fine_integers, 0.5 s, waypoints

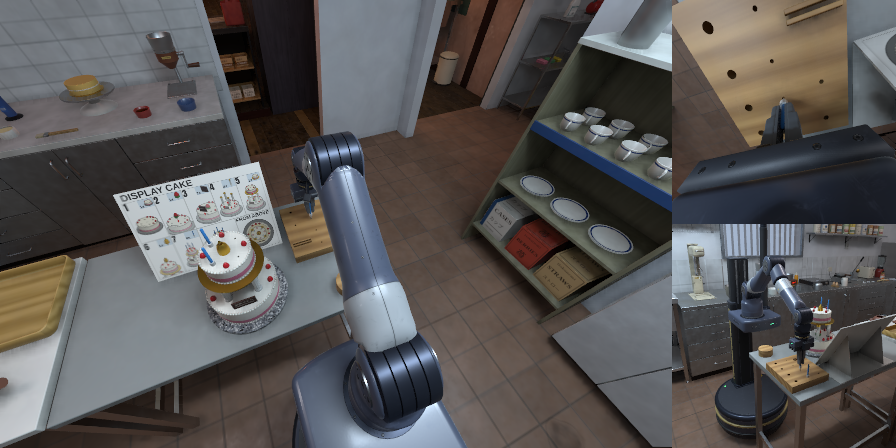R 663 -34 88, 0 0 -100, 0 100 0, 6. Base. Camera 14 124 779, 60 -24 -76, -37 -93 0
66312,-3368,8837,-24,31376,-3,590,0,0,0

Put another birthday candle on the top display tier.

61731,-322,18085,-24,31397,0,0,26,-1,0
